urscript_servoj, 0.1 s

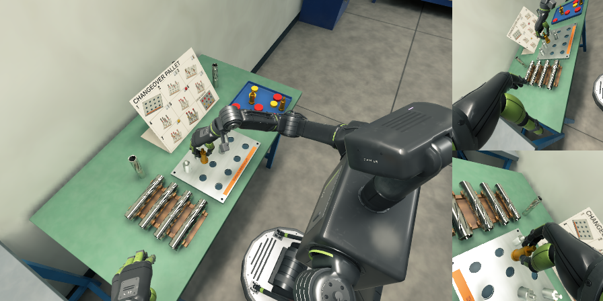R joints 53 21 -43 99 41 -87 20, 539 -57 165, 0 -1 -100, 87 49 0, 16, tips 16 31 124, 23 62 125, 5 62 125, -10 43 56, -22 42 51. L joints 101 91 -72 108 115 -83 -23, 371 387 337, 0 -1 -100, -71 71 -1, 96, tips 15 12 123, 21 -106 124, 4 -106 125, -13 -107 122, -28 -104 102. Torso joints 448. Base. Camera 194 352 977, 28 -48 -83, -86 -50 0
servoj([0.9257, 0.3618, -0.7478, 1.7334, 0.7162, -1.5267, 0.3528]) # right
rq_move(213) # right
set_thumb([0.016, 0.031, 0.124]) # right
set_index([0.023, 0.062, 0.125]) # right
set_middle([0.005, 0.062, 0.125]) # right
set_ring([-0.010, 0.043, 0.056]) # right
set_little([-0.022, 0.042, 0.051]) # right
servoj([1.7582, 1.5830, -1.2555, 1.8768, 2.0034, -1.4496, -0.4013]) # left
rq_move(0) # left
set_thumb([0.015, 0.012, 0.123]) # left
set_index([0.021, -0.106, 0.124]) # left
set_middle([0.004, -0.106, 0.125]) # left
set_ring([-0.013, -0.107, 0.122]) # left
set_little([-0.028, -0.104, 0.102]) # left
set_torso([0.448])
set_base([0.000, 0.000, 0.0000])

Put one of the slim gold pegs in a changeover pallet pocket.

servoj([0.8595, 0.3269, -0.8003, 1.6949, 0.6686, -1.4215, 0.3127]) # right
rq_move(252) # right
set_thumb([0.017, 0.055, 0.115]) # right
set_index([0.022, 0.051, 0.121]) # right
set_middle([0.005, 0.049, 0.118]) # right
set_ring([-0.011, 0.043, 0.055]) # right
set_little([-0.021, 0.041, 0.051]) # right
servoj([1.7588, 1.5822, -1.2551, 1.8787, 2.0031, -1.4494, -0.3989]) # left
set_base([0.000, 0.000, -0.0002])
